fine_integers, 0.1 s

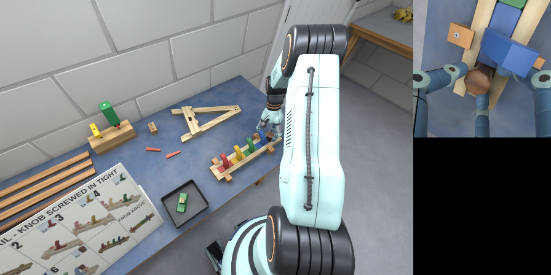R 322 -350 48, -30 6 -95, 94 -14 -30, 41, tips 0 -28 147, 25 14 147, -25 15 147. Base. Camera 34 173 760, 49 -30 -82, -52 -86 0
32188,-34995,4799,-21897,-18817,2818,4127,0,-2834,14661,2508,1423,14695,-2467,1472,14690,0,0,0

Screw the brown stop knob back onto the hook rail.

32186,-35007,4745,-21796,-18948,2836,3007,0,-2341,14661,1995,1129,14672,-1975,1177,14690,-18,-6,0
